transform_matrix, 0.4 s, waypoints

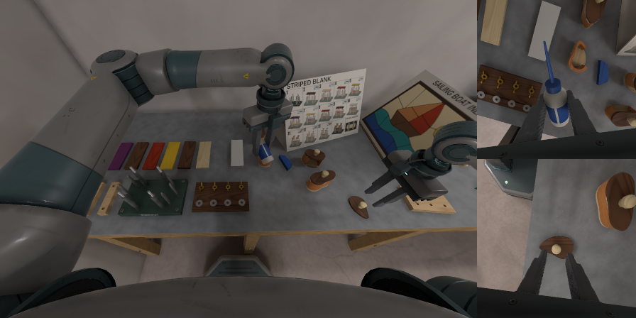R 354 -451 88, 0 1 -100, 100 5 0, 36. L 487 -81 178, 0 0 -100, 46 -89 0, 37. Base. Head 0 52. Camera 130 -3 580, 62 0 -79, 0 -100 0
right matrix: -0.054 0.999 0.001 0.354 0.999 0.054 0.006 -0.451 0.006 0.001 -1.000 0.088; gripper: 0.036
left matrix: 0.888 0.459 -0.004 0.487 0.459 -0.888 0.003 -0.081 -0.002 -0.005 -1.000 0.178; gripper: 0.037
base: 0.000 0.000 0.000
head: 0.000 0.902

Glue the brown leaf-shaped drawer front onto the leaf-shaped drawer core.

right matrix: -0.051 0.999 0.001 0.355 0.999 0.051 0.001 -0.451 0.001 0.001 -1.000 0.029
left matrix: 0.888 0.460 -0.004 0.488 0.460 -0.888 0.003 -0.078 -0.002 -0.004 -1.000 0.179; gripper: 0.026
